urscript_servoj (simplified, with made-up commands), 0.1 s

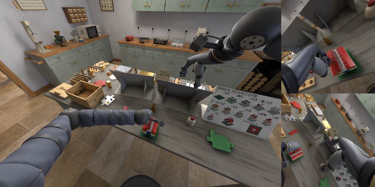R joints 127 60 -96 123 90 -81 57, 459 -203 482, -1 0 -100, 99 14 -1, 89, tips 15 -5 124, 24 99 125, 6 99 125, -10 40 66, -22 39 60. L joints 63 18 -92 104 26 -74 74, 479 -50 126, 1 0 -100, -94 34 -1, 0, tips 21 -44 80, 18 -44 123, 6 -44 74, -10 -40 66, -22 -39 60. Torso joints 796. Base. Head 0 43. Camera 131 1 713, 73 0 -68, 0 -100 0
right: servoj([2.2126, 1.0397, -1.6691, 2.1416, 1.5626, -1.4212, 0.9895])
right: rq_move(19)
right: set_thumb([0.015, -0.005, 0.124])
right: set_index([0.024, 0.099, 0.125])
right: set_middle([0.006, 0.099, 0.125])
right: set_ring([-0.010, 0.040, 0.066])
right: set_little([-0.022, 0.039, 0.060])
left: servoj([1.0990, 0.3104, -1.6131, 1.8161, 0.4603, -1.2888, 1.2940])
left: rq_move(255)
left: set_thumb([0.021, -0.044, 0.080])
left: set_index([0.018, -0.044, 0.123])
left: set_middle([0.006, -0.044, 0.074])
left: set_ring([-0.010, -0.040, 0.066])
left: set_little([-0.022, -0.039, 0.060])
set_torso([0.796])
set_base([0.000, 0.000, 0.0000])
set_head([0.0001, 0.7507])

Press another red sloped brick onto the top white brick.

right: servoj([2.2089, 1.0413, -1.6710, 2.1339, 1.5617, -1.4178, 0.9811])
right: set_index([0.024, 0.099, 0.126])
right: set_middle([0.006, 0.099, 0.126])
right: set_little([-0.021, 0.039, 0.060])
left: servoj([1.0809, 0.2981, -1.6243, 1.7827, 0.4514, -1.2669, 1.2908])
left: set_thumb([0.021, -0.044, 0.081])
left: set_index([0.017, -0.048, 0.125])
left: set_middle([0.006, -0.043, 0.074])
left: set_ring([-0.010, -0.041, 0.067])
set_base([0.000, 0.000, -0.0005])
set_head([0.0021, 0.7506])
